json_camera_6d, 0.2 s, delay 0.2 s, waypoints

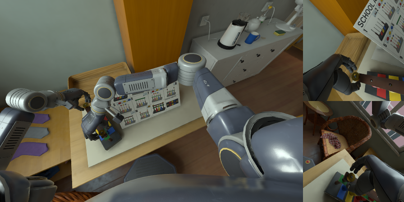R -226 141 502, 0 54 84, -75 56 -36, 34, tips 15 22 125, 24 71 126, 7 71 125, -10 40 66, -22 39 60. L -347 19 579, 0 54 84, -21 82 -53, 34, tips 15 -22 124, 24 -71 125, 6 -71 125, -10 -40 66, -22 -39 59. Base. Head -11 57. Camera 690, 0 -54 -84
{"right": {"position": [-0.226, 0.141, 0.502], "rotation": [0.665, 0.631, -0.400, -0.747, 0.560, -0.358], "gripper": 0.034, "thumb": [0.015, 0.022, 0.125], "index": [0.024, 0.071, 0.126], "middle": [0.007, 0.071, 0.125], "ring": [-0.010, 0.040, 0.066], "little": [-0.022, 0.039, 0.060]}, "left": {"position": [-0.347, 0.019, 0.579], "rotation": [0.978, 0.178, -0.112, -0.210, 0.823, -0.528], "gripper": 0.034, "thumb": [0.015, -0.022, 0.124], "index": [0.024, -0.071, 0.125], "middle": [0.006, -0.071, 0.125], "ring": [-0.010, -0.040, 0.066], "little": [-0.022, -0.039, 0.059]}, "base": [0.000, 0.000, 0.000], "head": [-0.199, 1.001]}

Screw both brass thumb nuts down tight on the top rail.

{"right": {"position": [-0.226, 0.141, 0.502], "rotation": [0.661, 0.636, -0.399, -0.750, 0.557, -0.356], "gripper": 0.035, "thumb": [0.015, 0.022, 0.125], "index": [0.024, 0.071, 0.126], "middle": [0.007, 0.071, 0.125], "ring": [-0.010, 0.040, 0.066], "little": [-0.021, 0.040, 0.059]}, "left": {"position": [-0.347, 0.019, 0.580], "rotation": [0.975, 0.188, -0.115, -0.220, 0.819, -0.530], "gripper": 0.024, "thumb": [0.015, -0.027, 0.123], "index": [0.023, -0.070, 0.125], "middle": [0.006, -0.070, 0.125], "ring": [-0.010, -0.040, 0.065], "little": [-0.021, -0.039, 0.059]}, "base": [0.000, 0.000, 0.000], "head": [-0.202, 1.001]}
